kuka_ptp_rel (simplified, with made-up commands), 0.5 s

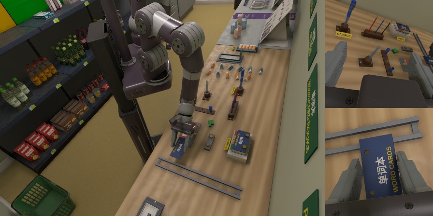R joints 57 14 77 100 -118 42 16, 67 -439 73, -40 -46 -79, -76 65 1, 53. L joints 26 14 52 129 -86 -74 5, 298 66 258, 41 -86 -29, -81 -49 33, 94. Torso joints 834. Base. Camera 11 -915 813, 4 71 -71, 96 -22 -17

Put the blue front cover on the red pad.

R: PTP_REL {A1 -34.37, A2 5.42, A3 -4.55, A4 2.32, A5 27.64, A6 -6.76, A7 7.54}
R: GRIP(45.2)
L: PTP_REL {A1 -0.08, A2 -0.03, A3 0.01, A4 0.03, A5 0.09, A6 -0.01, A7 -0.02}
